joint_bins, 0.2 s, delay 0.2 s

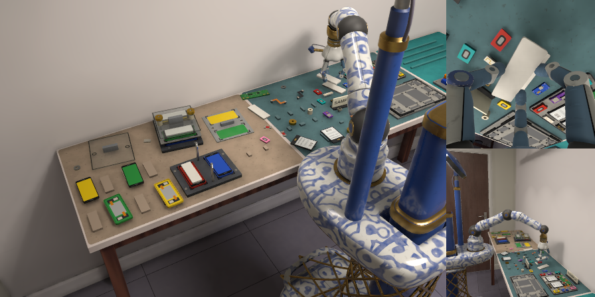R joints 31 56 -9 59 8 65 41, 554 -355 69, 1 0 -100, 16 -99 1, 46, tips 0 -33 146, 26 16 146, -26 16 146. Torso joints 550. Base. Camera -569 886 1046, 65 -40 -64, -55 -83 -4

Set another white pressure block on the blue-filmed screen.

108 104 125 166 126 115 147 57 128 128 128 128 128 128 128 128 128 128 128 128 128
